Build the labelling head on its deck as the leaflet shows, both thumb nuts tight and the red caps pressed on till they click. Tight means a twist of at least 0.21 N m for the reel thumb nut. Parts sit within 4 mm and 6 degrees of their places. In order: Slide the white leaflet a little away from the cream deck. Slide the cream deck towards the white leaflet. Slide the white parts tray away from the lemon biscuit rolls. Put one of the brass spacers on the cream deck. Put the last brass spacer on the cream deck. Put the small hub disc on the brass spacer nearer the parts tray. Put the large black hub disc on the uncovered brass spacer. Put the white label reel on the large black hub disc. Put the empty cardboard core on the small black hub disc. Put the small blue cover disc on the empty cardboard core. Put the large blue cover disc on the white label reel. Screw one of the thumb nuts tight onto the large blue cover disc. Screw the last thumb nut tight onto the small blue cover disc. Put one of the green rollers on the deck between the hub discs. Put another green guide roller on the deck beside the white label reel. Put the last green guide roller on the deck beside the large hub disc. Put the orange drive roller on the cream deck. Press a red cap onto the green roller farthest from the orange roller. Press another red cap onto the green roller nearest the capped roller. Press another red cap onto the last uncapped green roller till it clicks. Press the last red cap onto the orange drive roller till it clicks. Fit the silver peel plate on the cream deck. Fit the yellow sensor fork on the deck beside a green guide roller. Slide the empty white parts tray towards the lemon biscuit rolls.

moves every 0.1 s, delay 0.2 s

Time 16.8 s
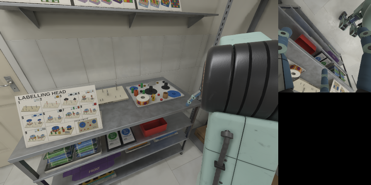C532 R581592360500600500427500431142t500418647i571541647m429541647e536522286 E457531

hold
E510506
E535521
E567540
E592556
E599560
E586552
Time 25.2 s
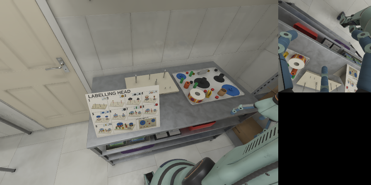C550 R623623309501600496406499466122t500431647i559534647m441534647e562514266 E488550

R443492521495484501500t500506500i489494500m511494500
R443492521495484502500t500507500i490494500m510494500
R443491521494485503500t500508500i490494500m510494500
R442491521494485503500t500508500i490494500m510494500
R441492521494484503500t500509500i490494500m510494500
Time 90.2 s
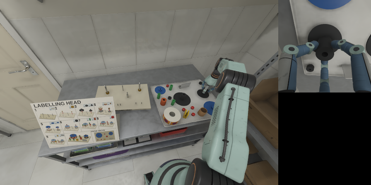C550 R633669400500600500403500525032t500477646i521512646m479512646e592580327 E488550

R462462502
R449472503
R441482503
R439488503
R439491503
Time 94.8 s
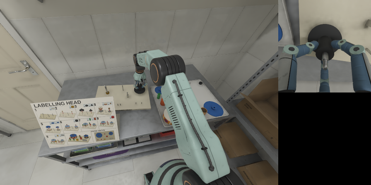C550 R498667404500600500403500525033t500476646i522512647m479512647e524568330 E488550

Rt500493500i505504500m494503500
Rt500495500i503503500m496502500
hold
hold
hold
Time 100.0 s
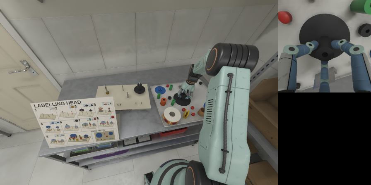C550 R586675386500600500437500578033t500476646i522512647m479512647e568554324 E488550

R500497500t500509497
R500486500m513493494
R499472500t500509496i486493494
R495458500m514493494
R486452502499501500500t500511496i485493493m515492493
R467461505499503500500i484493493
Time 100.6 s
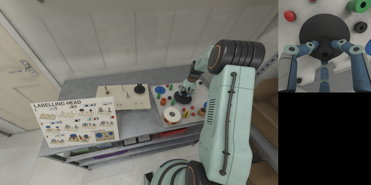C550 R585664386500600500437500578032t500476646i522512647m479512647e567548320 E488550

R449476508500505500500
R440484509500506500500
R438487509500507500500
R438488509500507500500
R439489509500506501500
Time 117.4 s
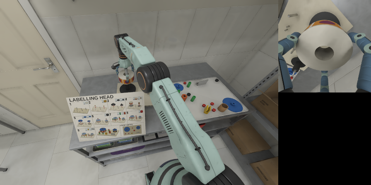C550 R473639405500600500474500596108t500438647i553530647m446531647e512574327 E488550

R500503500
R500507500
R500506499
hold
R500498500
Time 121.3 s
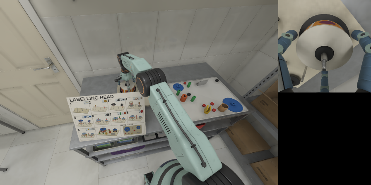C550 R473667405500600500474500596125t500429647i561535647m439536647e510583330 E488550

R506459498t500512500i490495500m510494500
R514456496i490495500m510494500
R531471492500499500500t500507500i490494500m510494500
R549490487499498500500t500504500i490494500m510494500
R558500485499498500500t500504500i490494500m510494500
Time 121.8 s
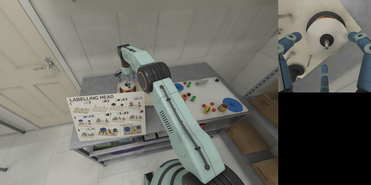C550 R477650404500600500473500596104t500440647i552530647m448530647e516568326 E488550

R559504485500498500500t500506500i490494500m510494500
R559506485500498499500t500508500i490494500m510494500
R558506485t500508500i491495500m509495500
R559506485499498500500t500508500i496497500m504497500
R559506485t500511500i497498500m504498500
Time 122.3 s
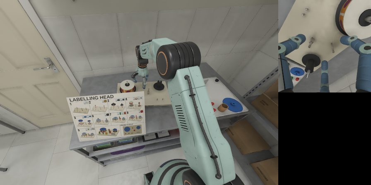C550 R509651397500600500470500595075t500449647i537522647m463522647e532549321 E488550

R559506484500498499500t500502499i496497499m504498499
R559506484500498499500t500507498i487493497m513493497
R559506485500498499500t500503499i497499499m502499499
R559506485499498499500t500510499i492495498m508495498
R559506485499498499500t500502501i506503501m494503501
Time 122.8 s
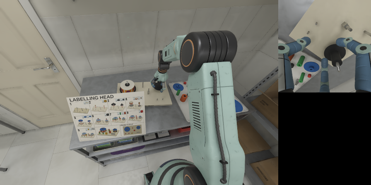C550 R541654389499600500466499594053t500459646i527516645m473516645e547542317 E488550

R558506485500498500500
R559506485500498500500m494504502
R559506485i503502501m497502501
R559507485500498499500
R559507485500498499500
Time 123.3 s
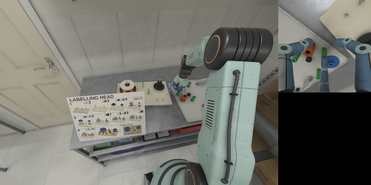C550 R577658380499600500463500593058t500463646i532518646m468519647e562541314 E488550

R559506484500498499500
R559506485500498499500
R558506485
R559507484499498499500
R558506485
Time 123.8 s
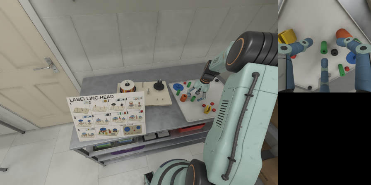C550 R606661373499600500459499591059t500463646i532519647m468519647e578544312 E488550

R558506485500498499500
R556506485
R552505487500499499500
R545505489500498499500
R537504490
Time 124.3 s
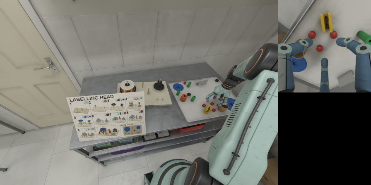C550 R638665365500600500456500590059t500463646i532519647m468519647e595552310 E488550

R529503492
R522502494
R511502497500499500500
hold
R500500500
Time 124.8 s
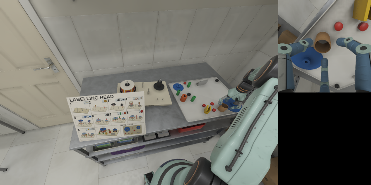C550 R655667361500600500454500589059t500463646i532519647m468519647e603558309 E488550

hold
R500502501
R500512502
R500522503
R501523503
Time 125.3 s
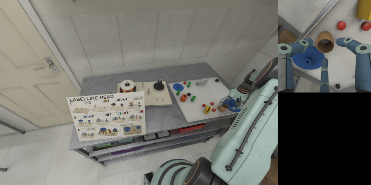C550 R655670361500600500454500589059t500463646i532519647m468519647e603559309 E488550

R501519501
R500511500
hold
hold
Rt500505500i495497500m504497500
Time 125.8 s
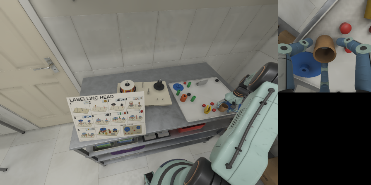C550 R655677362500600500454500589059t500463646i532519647m468519647e605564311 E488550

hold
Rt500505500m504497500
Rt500505500i495497500m504498500
Rt500505500i496497500m504498500
Rt500505500i495497500m504498500
Rt500502499i497498499m503499499
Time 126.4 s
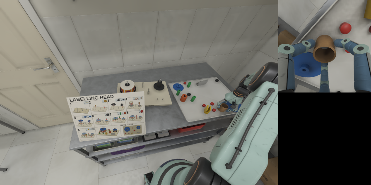C550 R655677362500600500454500589046t500470647i526515647m473516647e605564311 E488550

Rt500505498i492496497m508495497
Rt500510496i487493494m513492494
Rt500511496i486492494m514492494
hold
hold
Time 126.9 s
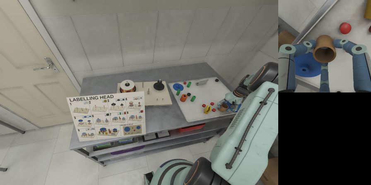C550 R655677362500600500454500589042t500471646i525514646m474514646e605564311 E488550

R497487502
R490475504
R476471510500496500500
R462473516500492500500
R452479521500489500500
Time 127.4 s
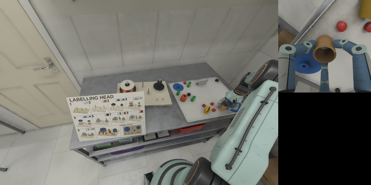C550 R652670363500600500454500589041t500472646i525514646m475515646e600558311 E488550

R447485524500488500500
R444487525499488500500
R444487524499489501500
R444487525500489501500
R445488524500489501500
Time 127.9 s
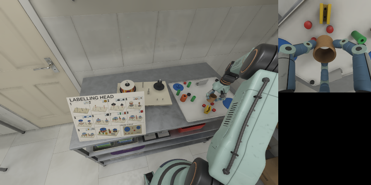C550 R624660375501600500436501577041t500472646i525514646m475515646e583548314 E488550

R445488524500489501500
R445487525500489501500
R444487525500489500500m512492496
R444487525500489500500
R444487524500489501500
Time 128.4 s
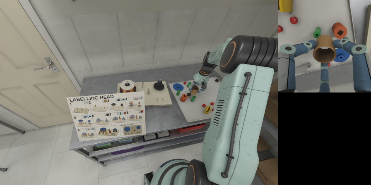C550 R594653388500600500422501562041t500472646i525514646m475515646e568546318 E488550

R444488524500488501500
R445488524500488501500
R445488525501489501500
R447488524501490500500
R451489521500490500500
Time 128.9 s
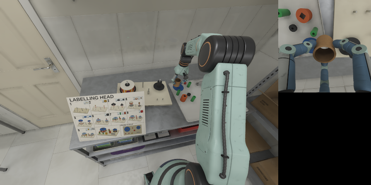C550 R563646401500600500410501544041t500472646i525514646m474514646e554549322 E488550

R459491518500491501500
R466493515500493501500
R473494512500495501500
R479495509500496500500
R488498505
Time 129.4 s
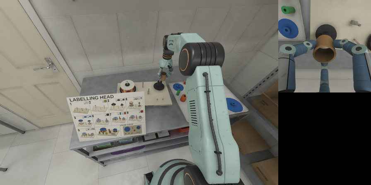C550 R539641411500600500404501529041t500472646i525514646m474514646e544556327 E488550

hold
R501500500501500501500
R501500500
hold
hold
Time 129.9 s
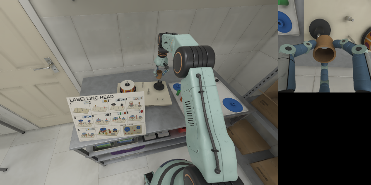C550 R535640412500600500403500526041t500472646i525514646m474514646e543557328 E488550

B500495500
B501489500
B501486500
B501489500
hold
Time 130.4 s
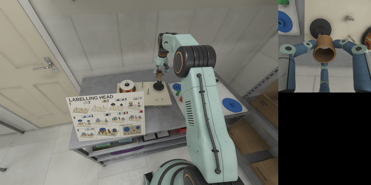C550 R535640413500600500403500526041t500472646i525514646m474514646e544557328 E488550

hold
hold
hold
hold
hold
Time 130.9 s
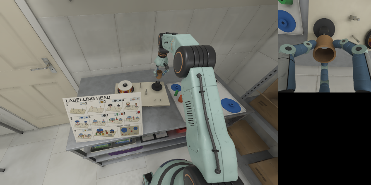C550 R535640413500600500403500526041t500472646i525514646m474514646e543557328 E488550

hold
R500505500
R501509500
R501507500
hold
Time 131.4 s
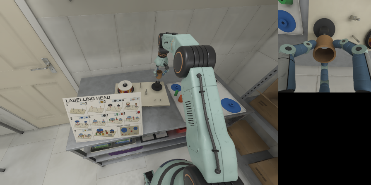C550 R535641413500600500403500526041t500472646i525514646m474514646e543558328 E488550

hold
R500507499
R500514500
R500518500
R500518500
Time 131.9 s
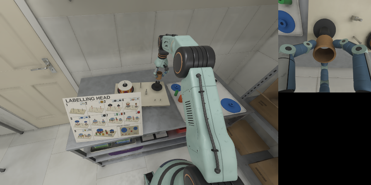C550 R536644412500600500403500526041t500472646i525514646m474514646e543559329 E488550

R500517500
R500516499
R500514500
R500511500
R500506500
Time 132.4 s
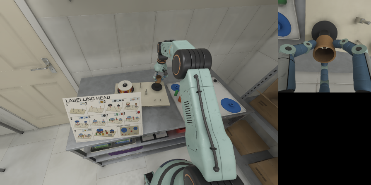C550 R536654412500600500403500526041t500472646i525514646m474514646e543562331 E488550

hold
hold
R500509500
R500519500
R500523500
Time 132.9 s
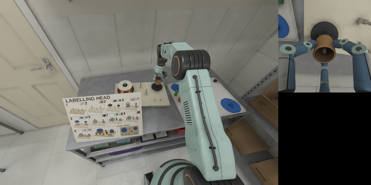C550 R536656412500600501403500526041t500472646i525514646m474514646e543563331 E488550

R500521500
R500517499
R499512500t500508497i490495496m510494496
R499506500t500503499i497498499m503498499
R500502500t500499500i501500500m499501500
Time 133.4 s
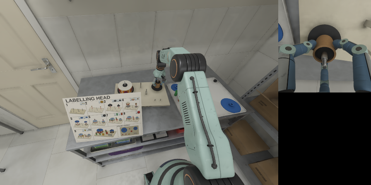C550 R536667412500600500403500526041t500472646i525514646m474514646e542568333 E488550

Rt500497500i503501500m497502500
Rt500495500i504502500m496502500
Rt500493500i506504500m495503500
Rt500495500i504503500m497502500
hold
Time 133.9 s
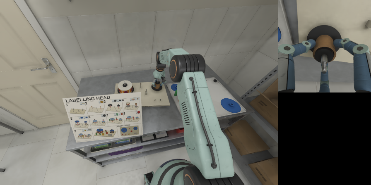C550 R535668412500600500403500526052t500466646i529516646m470517646e542568333 E488550

hold
hold
R500487500
R501472500
R506460500
R514459501t500504500i496498500m504498500
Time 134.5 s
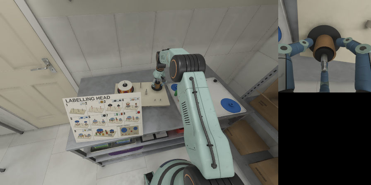C550 R535664412500600500403500526057t500463646i531518646m469518646e543565332 E488550

R531477504
R547502506t500504500i496498500m504498500
R554521506t500504500i497498500m503498500
R552529506t500501500i497498499m503498499
R547531505t500505499i493496498m507496498
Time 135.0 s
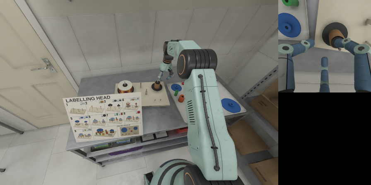C550 R551654414500600500403500526048t500468646i528516646m472516646e552565332 E488550

R543528505t500501500i498499500m502499500
R538524504t500505499i494497499m506497499
R532521503t500500501i500500501m501500500
R525516503t500499501i503501501m497502501
R518512502i504502501
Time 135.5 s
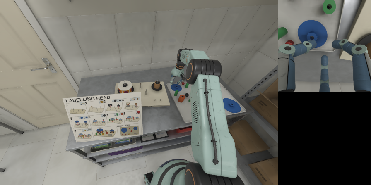C550 R575669417499600500403500526036t500472646i522513645m478513645e564578336 E488550

R510507501
hold
hold
hold
R499510500
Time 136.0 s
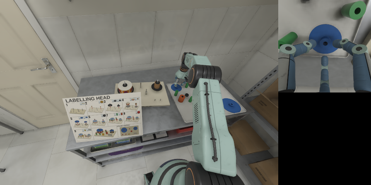C550 R582673418500600500403500526043t500471647i525514646m474515646e566582337 E488550

R499520500
R499521500
R499516501
R500509501
hold
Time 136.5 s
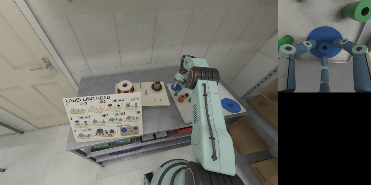C550 R581681418500600500403500526043t500471647i525514646m474515647e566587338 E488550

hold
Rt500505500i496498500m504497500
hold
Rt500505500
Rt500505500i496498500m504498500
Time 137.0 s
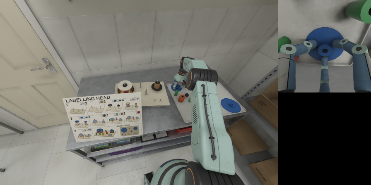C550 R581682418500600500403500526037t500474647i523513646m477513647e566588338 E488550

Rt500505500i496498500m504498500
Rt500505500i496498500m504498500
Rt500505500i501500500m501500500
Rt500503498i496498498m504498498
Rt500506497i491495496m510494496
R499501500t500510495i485491493m514491493
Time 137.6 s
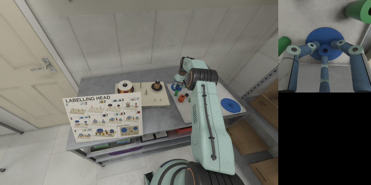C550 R581682418500600500403500526028t500480647i520512646m480512647e566588338 E488550

hold
hold
Ri487493494
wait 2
R500487500
R500472500
R496458499
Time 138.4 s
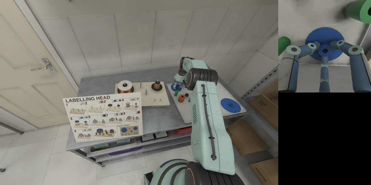C550 R581680418500600500403500526026t500480646i519511646m481511646e566586338 E488550

R490452498
R476452497
R463457496
R452467495
R446476494
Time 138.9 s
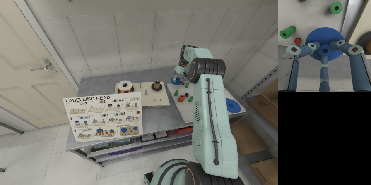C550 R571656417500600501403500526026t500480646i519511646m481510646e560569333 E488550

R446482494
R449485495
R456491496
R463496496
R474503497
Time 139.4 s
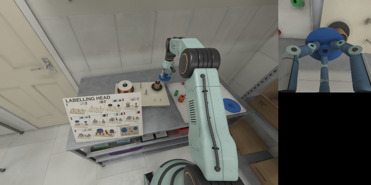C550 R544646414500600501403500526026t500480646i519511646m481510646e547560330 E488550

R484507498
R492507499m514494494
hold
hold
hold
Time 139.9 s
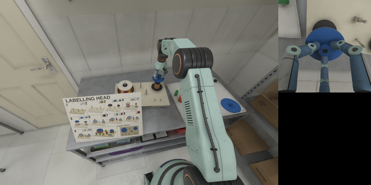C550 R535649412500600500403500526026t500481646i519511646m481511646e543560329 E488550

R502505501
R502511502
R502513501
R501513500
R500512500
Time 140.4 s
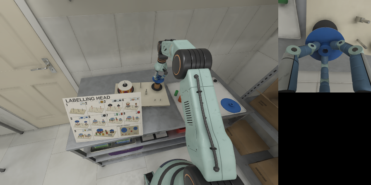C550 R536653413500600500403500526026t500481646i519511646m481511646e543562330 E488550

R500511500
R500507500
R500503500
hold
hold
